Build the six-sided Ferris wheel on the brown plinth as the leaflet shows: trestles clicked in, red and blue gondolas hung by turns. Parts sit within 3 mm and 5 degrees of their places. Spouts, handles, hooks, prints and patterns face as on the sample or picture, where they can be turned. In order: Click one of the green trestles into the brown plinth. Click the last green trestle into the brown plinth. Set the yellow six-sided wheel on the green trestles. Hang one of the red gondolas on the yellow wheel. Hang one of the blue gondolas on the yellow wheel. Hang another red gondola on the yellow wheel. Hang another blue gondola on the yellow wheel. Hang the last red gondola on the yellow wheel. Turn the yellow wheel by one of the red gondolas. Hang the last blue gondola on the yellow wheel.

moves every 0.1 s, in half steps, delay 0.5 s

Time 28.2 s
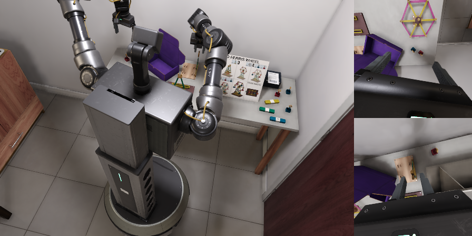C554 R547756558505597525598500482036e556681479 L440734559500600500411500546110e393653520

hold
hold
R500498500500500500464
hold
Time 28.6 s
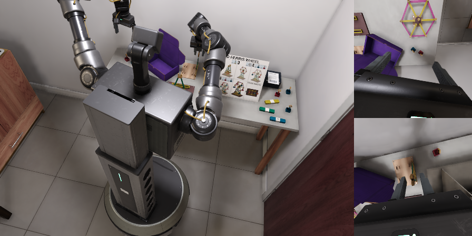C554 R548762560505597525598500482036e555685481 L440734559500600500411500546110e393653520

hold
R500500500
hold
hold
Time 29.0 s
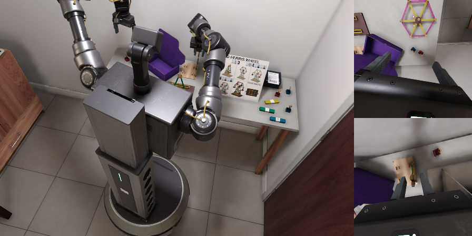C554 R548763560505597525598500482036e555686481 L440734559500600500411500546110e393653520

hold
hold
R500498500 L497498499500504500460
R500492500 L492496496501510497460
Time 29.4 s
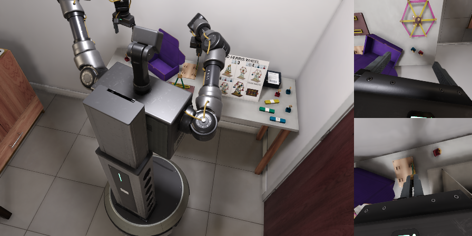C554 R548763560505597525598500482006e555686481 L440734559500600500411500546110e393653520

R500480500 L476490491501522491460
R499468498502496499500 L456484483503534484460e427504463
R497458492502490499500 L430476473502542476460e396510442
R496452487500480500500 L412472464503544472460e378520425
R492448471500464500500 L402472459501540466465e373536416
R489448453500450500500 L399474456501536464500e382542411
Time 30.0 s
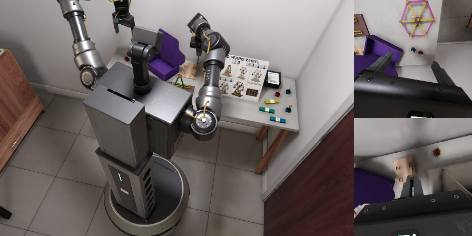C554 R548763560505597525598500482006e555686481 L440734559501600500413500548096e392653519

R485450431500440500500 L401480455501532458500e393548407
R481454418498434501500 L403486455502528455500e408548408
R473466412498432501500 L409496455501526451500e425550415
R465480415499432503500e551456451 L416506458501524447500e440550427
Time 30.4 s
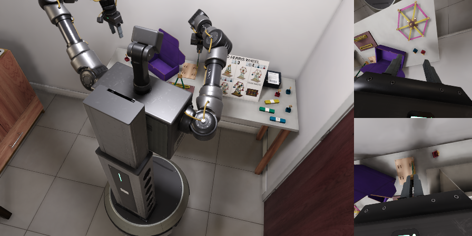C554 R547755559503596526599500488006e556680479 L427730554515599500429511569049e373655509

R457500424498432501500 L431518464504522442500e447562444
R450512432498430501500 L443530468505518439500
R444520445498430501500 L465544476509518438500
R442524460498432501500 L485558486511516439500
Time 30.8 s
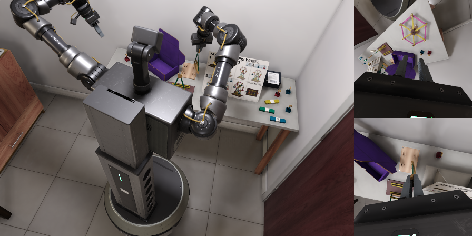C554 R545745547494596526596499527006e569668470 L408726546542590495453527584028e351665491

R444522472498436501500 L509570495514516442500
R449520481498442501500 L527578504516514446500
R461520490501452502500 L546586510520514451500
R473526494501464502500 L560590516524516458500
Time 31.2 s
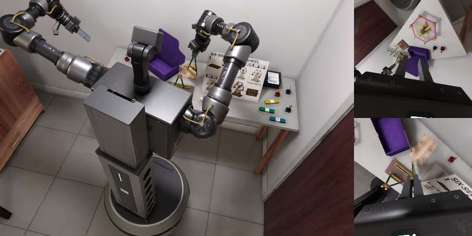C554 R536744532483597520573499568006e577661463 L394729538573567488480538590028e339678479

R487530498500480500500 L568590520528518470500
R496530499500492500500 L573588522530520482500
R500522500 L570582521532526496500
R500512500 L564576514532530508500
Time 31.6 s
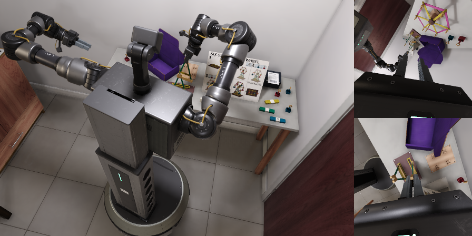C554 R525748525476597509537500593006e573661465 L394742537592534483505532595028e335696479

R500504500500500500500 L554564505530534520500
L542550499526534527500e563500588
L532538494524538534500e567482579
L523534488522538539500e558470565
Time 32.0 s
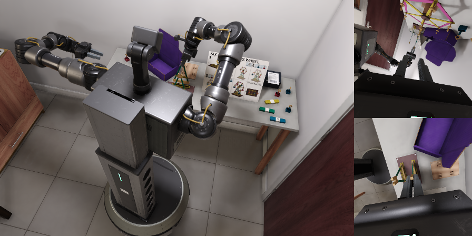C554 R521754525475597505520500598006e571664468 L407759541596516475523511597028e338711491

L518530484517534537500e548472549
L513526483511526528500
L512520485506516519500
R502500499 L509512490
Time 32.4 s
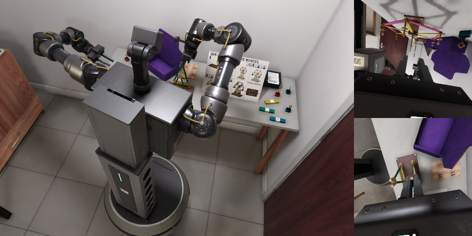C554 R521755525474597505520500598006e571665468 L418772543586531459544495590028e351714510

hold
L501502497
hold
hold
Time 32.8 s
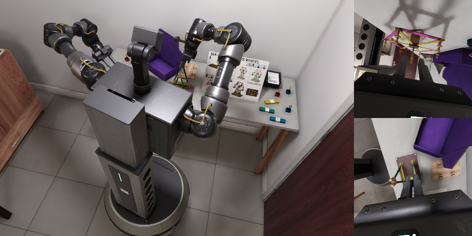C554 R521755525474597505520500598006e571665468 L422778540565554447564498577028e360709520

hold
hold
hold
hold
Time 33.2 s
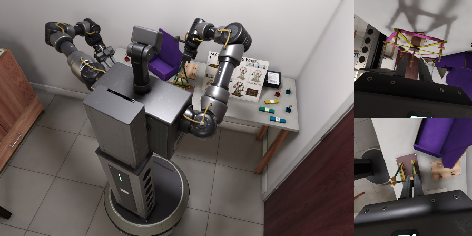C554 R522755525474597505520500598006e571665468 L423780539561557446566500575028e361709521

R498500501
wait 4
R500502500 L501502497
R500506500 L507508496
R500512500 L514512491
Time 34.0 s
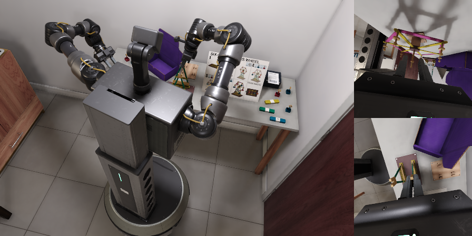C554 R521755525474597505520500598006e571665468 L423780539561557446566500575028e361709521

R500516500 L518516485
R500520500 L520518483
R500520500 L518518484
R500518500 L515512489
R500516500 L508508493
R500514500 L505504496
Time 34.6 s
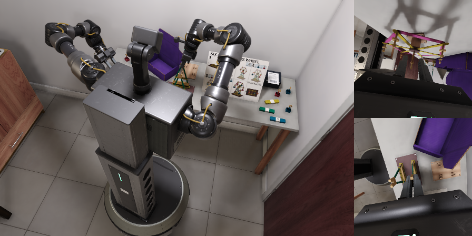C554 R521756525474597505520500598006e571666469 L425782538561557446566500575028e361710521

R500508500
R500506500
hold
L500500500500500500472
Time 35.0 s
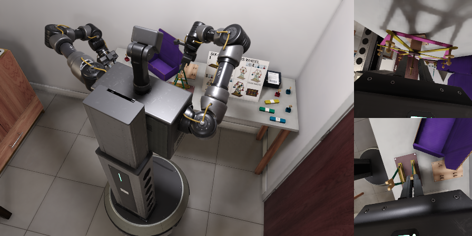C554 R521760525475597505520500598006e571668470 L428785535561557446566500575028e360712520

hold
hold
hold
hold
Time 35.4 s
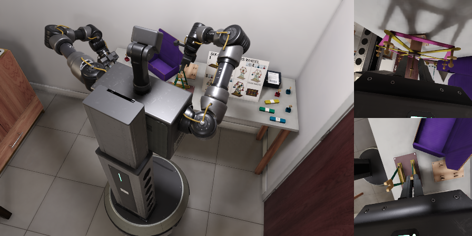C554 R521762525475597505520500598006e571669470 L429785534561557446566500575028e360712520

hold
hold
hold
hold
hold
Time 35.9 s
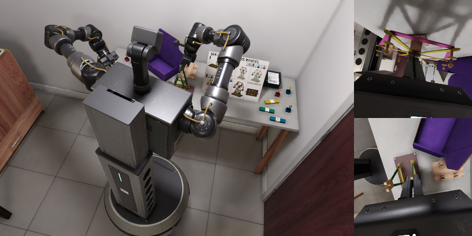C554 R521762525475597505520500598006e571669470 L429785534561557446566500575003e360712520

L503500501
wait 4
R500508500
R498514501
R498520501
R498526501 L501500502
R498528501
R496528501
R496530501
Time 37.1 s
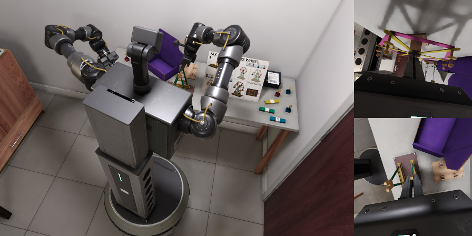C554 R521762525475597505520500598006e571669470 L429785534561557446566500575003e360712520

hold
hold
R496528501
R496524501
R498516501
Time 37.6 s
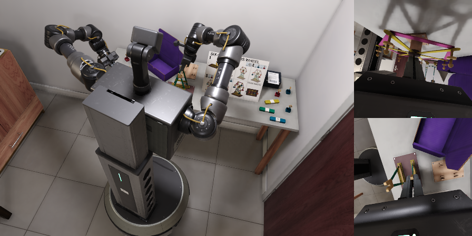C554 R521762525475597506520499598006e571670471 L429785534561558446566499575003e360712520

R498508501
R498502501
R498498501
hold
R500498500
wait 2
